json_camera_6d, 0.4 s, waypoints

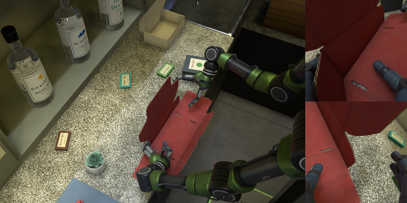R 149 -46 1511, -76 48 44, -50 -86 8, 126, tips 0 -72 145, 12 71 147, -12 71 146. L 18 188 1411, -12 -57 81, 94 19 27, 64, tips 0 41 146, 12 -40 147, -12 -40 146. Base. Camera 1287, 0 -58 -82
{"right": {"position": [0.149, -0.046, 1.511], "rotation": [-0.422, 0.162, -0.892, -0.501, -0.862, 0.080], "gripper": 0.126, "thumb": [0.000, -0.072, 0.145], "index": [0.012, 0.071, 0.147], "middle": [-0.012, 0.071, 0.146]}, "left": {"position": [0.018, 0.188, 1.411], "rotation": [0.311, -0.798, -0.516, 0.943, 0.192, 0.272], "gripper": 0.064, "thumb": [0.000, 0.041, 0.146], "index": [0.012, -0.040, 0.147], "middle": [-0.012, -0.040, 0.146]}, "base": [0.000, 0.000, 0.000]}

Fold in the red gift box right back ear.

{"right": {"position": [0.099, -0.101, 1.545], "rotation": [-0.186, 0.276, -0.943, -0.612, -0.784, -0.108], "gripper": 0.126, "thumb": [0.000, -0.075, 0.145], "index": [0.012, 0.073, 0.147], "middle": [-0.012, 0.074, 0.147]}, "left": {"position": [0.018, 0.193, 1.417], "rotation": [0.330, -0.804, -0.495, 0.935, 0.206, 0.290], "gripper": 0.065, "thumb": [0.000, 0.045, 0.146], "index": [0.012, -0.033, 0.147], "middle": [-0.012, -0.041, 0.146]}, "base": [0.000, 0.000, 0.000]}
